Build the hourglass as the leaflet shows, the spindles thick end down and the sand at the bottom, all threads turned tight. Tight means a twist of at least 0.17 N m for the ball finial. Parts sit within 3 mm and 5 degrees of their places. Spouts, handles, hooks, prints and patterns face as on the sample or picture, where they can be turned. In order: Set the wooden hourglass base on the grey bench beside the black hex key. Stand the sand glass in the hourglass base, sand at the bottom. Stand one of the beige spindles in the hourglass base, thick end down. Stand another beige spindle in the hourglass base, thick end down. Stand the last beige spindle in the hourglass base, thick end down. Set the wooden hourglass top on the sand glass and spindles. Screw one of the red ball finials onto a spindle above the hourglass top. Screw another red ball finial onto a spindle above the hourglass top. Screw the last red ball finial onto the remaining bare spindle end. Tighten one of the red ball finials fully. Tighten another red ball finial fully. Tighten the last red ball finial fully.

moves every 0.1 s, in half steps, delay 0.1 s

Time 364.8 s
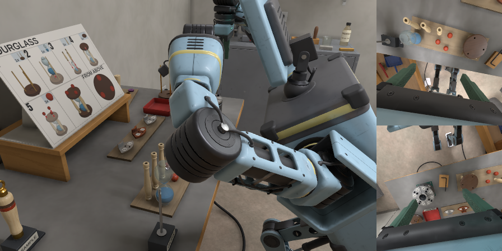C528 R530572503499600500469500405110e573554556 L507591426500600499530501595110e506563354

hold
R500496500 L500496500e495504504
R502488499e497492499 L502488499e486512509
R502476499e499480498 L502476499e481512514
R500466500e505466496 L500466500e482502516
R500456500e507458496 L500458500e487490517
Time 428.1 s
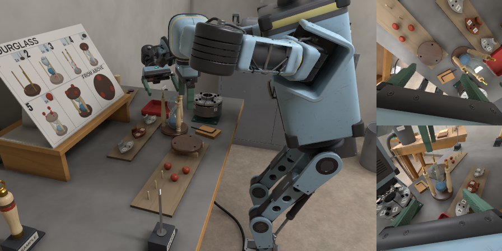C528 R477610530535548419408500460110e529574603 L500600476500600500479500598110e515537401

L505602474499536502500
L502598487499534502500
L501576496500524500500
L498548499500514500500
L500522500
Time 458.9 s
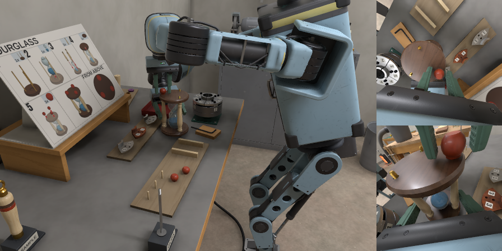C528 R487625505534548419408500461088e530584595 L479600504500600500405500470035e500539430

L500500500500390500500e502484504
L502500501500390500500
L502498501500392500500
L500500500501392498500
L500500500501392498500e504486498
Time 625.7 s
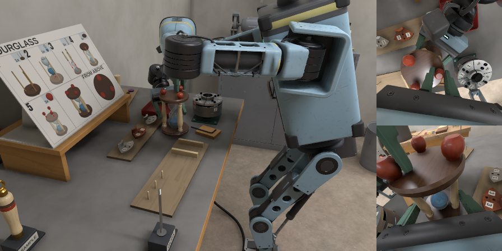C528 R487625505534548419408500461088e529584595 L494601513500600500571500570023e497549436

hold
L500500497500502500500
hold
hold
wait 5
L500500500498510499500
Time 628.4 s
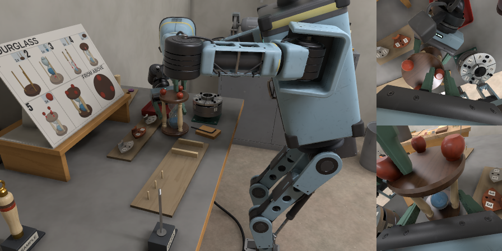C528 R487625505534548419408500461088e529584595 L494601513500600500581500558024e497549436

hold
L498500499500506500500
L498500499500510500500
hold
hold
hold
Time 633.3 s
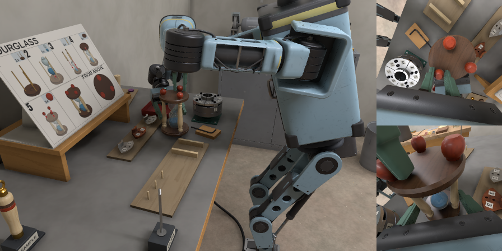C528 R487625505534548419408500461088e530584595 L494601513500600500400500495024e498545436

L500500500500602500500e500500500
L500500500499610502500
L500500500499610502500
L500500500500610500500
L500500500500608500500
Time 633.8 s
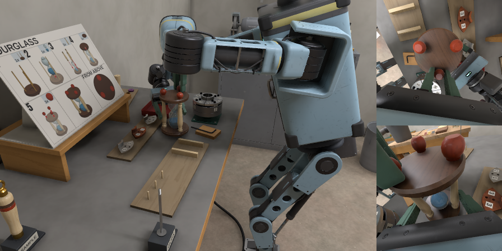C528 R487625505534548419408500461088e530584595 L494601513500600500435500576024e498546436

L501500498500594500500
L501500498500572500500e500498500
L501500498500540500500
L500500500499514502500
hold
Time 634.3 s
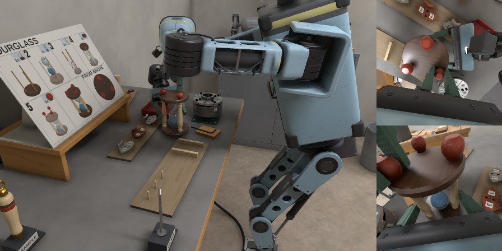C528 R487625505534548419408500461088e530584595 L494601513500600500503500600024e497547436

hold
hold
hold
L500500497500512500500
L500500497500520500500
L501502498498514499500
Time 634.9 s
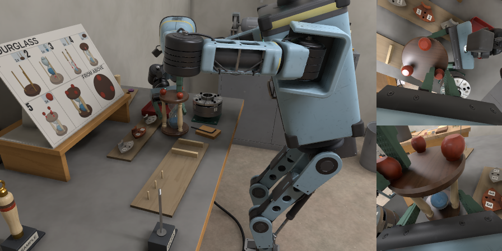C528 R487625505534548419408500461088e530584595 L494601513500600500510500600024e497547436

hold
hold
hold
hold
L500500500500510500500
L500500500500520500500
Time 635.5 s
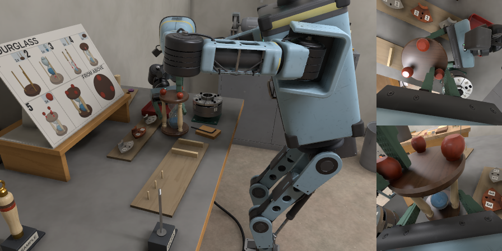C528 R487625505534548419408500461088e530584595 L494601513500600500514500599023e497547436

hold
L501500498500506500500
hold
hold
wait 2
L500502500500510500500
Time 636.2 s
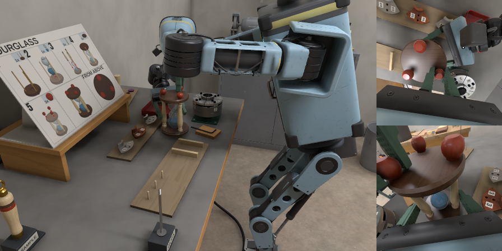C528 R487625505534548419408500461088e530584595 L494601513500600500522500597023e497548436

L500500500500518500500
L498500499500514500500
hold
hold
hold
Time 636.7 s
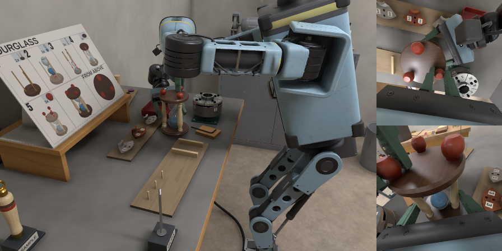C528 R487625505534548419408500461088e530584595 L494601513500600501531499595023e497548436

hold
L500500500499510502500
L500500500499520502500
hold
L501500498498506499500
hold
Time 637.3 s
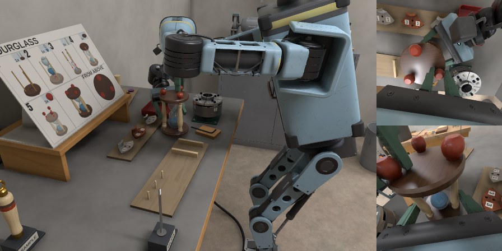C528 R487625505534548419408500461088e530584595 L494601513499600500539500592024e497548436

hold
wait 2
L500502500500510500500
L500502500500518500500
L501500498500514500500
hold
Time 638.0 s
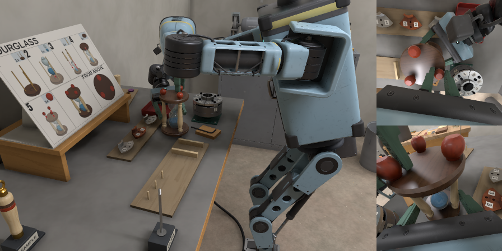C528 R487625505534548419408500461088e530584595 L494601513500600500545500589024e497548436

hold
hold
hold
L500500500500512500500
L500500500500520500500
L500500500500514500500
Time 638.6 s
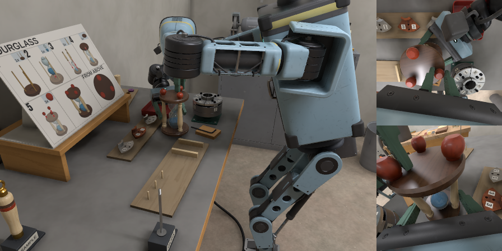C528 R487625505534548419408500461088e530584595 L494601513500600500552500586024e497548436

hold
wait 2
L498500499500502500500
L498500499500510500500
L500500500500518500500
L500500500500514500500
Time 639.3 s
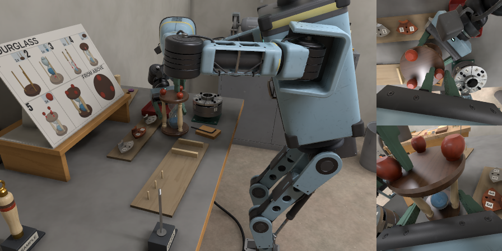C528 R487625505534548419408500461088e530584595 L494601513500600500557500582024e497549436

hold
hold
hold
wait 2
L501500498500508500500
L501500498500516500500
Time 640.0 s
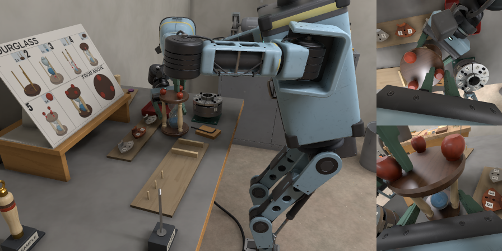C528 R487625505534548419408500461088e530584595 L494601513500600500563500578023e497549436

hold
hold
hold
hold
L498500499497510500500
L498500499499516502500
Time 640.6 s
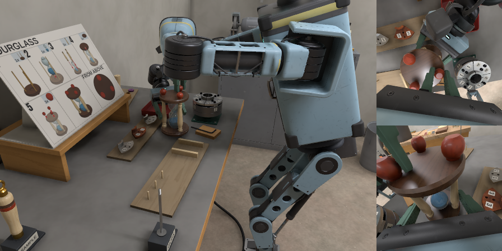C528 R487625505534548419408500461088e530584595 L494601513500600500568500573023e497549436

L500500500500510500500
L500500500500504500500
hold
hold
hold
L498500499500508500500
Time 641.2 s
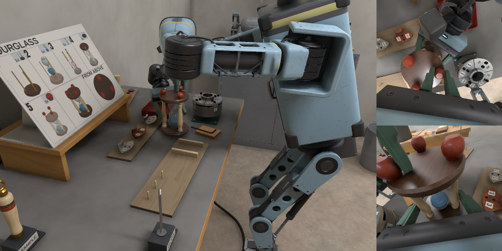C528 R487625505534548419408500461088e530584595 L494601513500600500573500569023e497549436

L498500499500514500500
L500500500500512500500
hold
hold
hold
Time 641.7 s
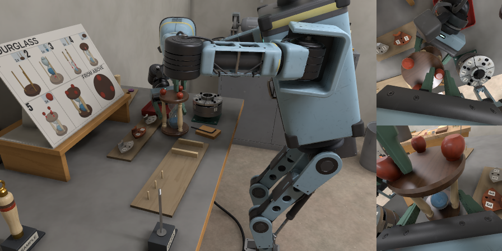C528 R487625505534548419408500461088e530584595 L494601513500600500577500563023e497549436

hold
L500500497500508500500
L500500497500514500500
L500500500500512500500
hold
hold
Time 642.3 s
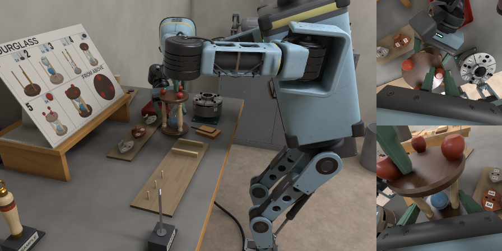C528 R487625505534548419408500461088e530584595 L494601513500600500581500558023e497549436

hold
hold
L498500499500508500500
L498500499500516500500e501492498
hold
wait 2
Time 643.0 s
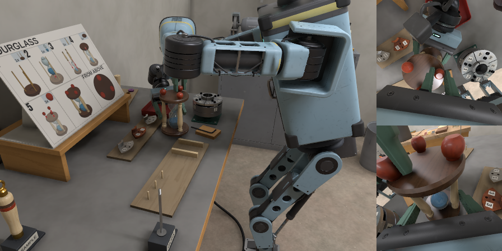C528 R487625505534548419408500461088e530584595 L494601513500600501585500553024e497548436

hold
L500502500499510502500
L500502500499516502500
L500500500500512500500
hold
hold
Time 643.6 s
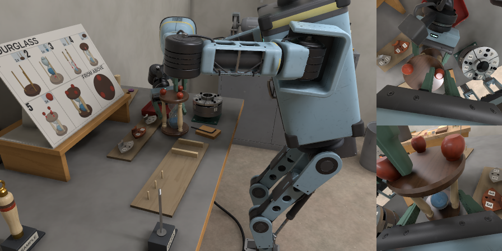C528 R487625505534548419408500461088e530584595 L494601513500600500589500546024e497549436

hold
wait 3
L500500500500478500511
L500500500500454500500
L500500500500426500500
L500500500501402498500
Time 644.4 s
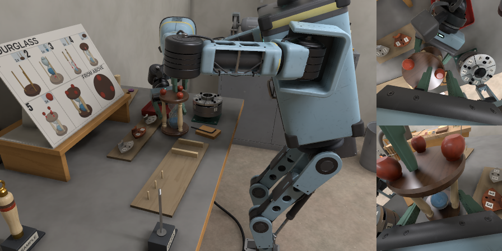C528 R487625505534548419408500461088e530584595 L494601513500600500575500566035e497549436

L500500500501394498500e500492500
L500500500501392498500
L502500501500390500500
L500500500500390500500
L500500500501392498500e502492501
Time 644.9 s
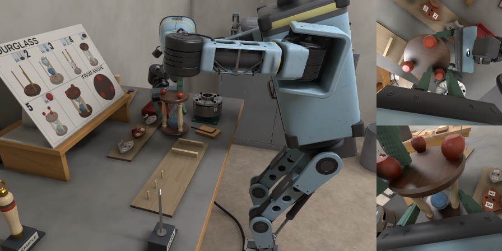C528 R487625505534548419408500461088e529584595 L494601513500600500483500599035e497547436

L500500500501392498500
L499500502500390500500
L500502503501390498500
L500500500501392498500e501488498
L500500500500390500500
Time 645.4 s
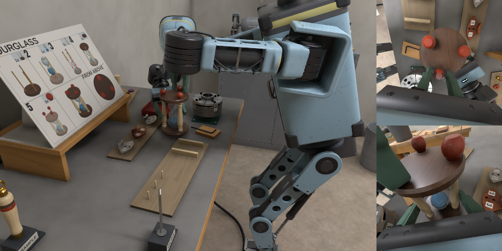C528 R487625505534548419408500461088e530584595 L494601513500600500407500536035e498546437

L500498500500390500500
L500500500501396498500
L500500500501416498500
L500500500500446500465
L500500500499502502500
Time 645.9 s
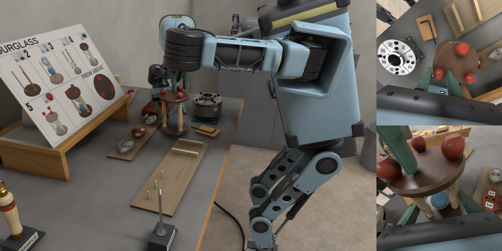C528 R487625505534548419408500461088e530584595 L494601513500600500414500449035e498544436

L500500500499556502500
L500500500500588500500e500502500
L500500500500604500500
L500500500500608500500
L500500500499610502500
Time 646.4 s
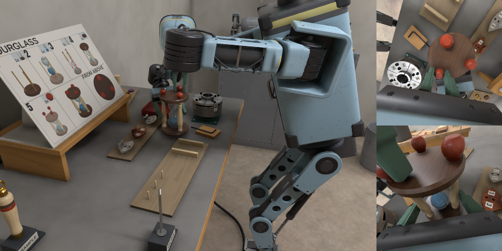C528 R487625505534548419408500461088e530584595 L494601513500600500401500511025e498545437

L500500500499610502500
L500500500500610500500e500502500
L500500500500610500500
L500500500500610500500
L500500500499612502500
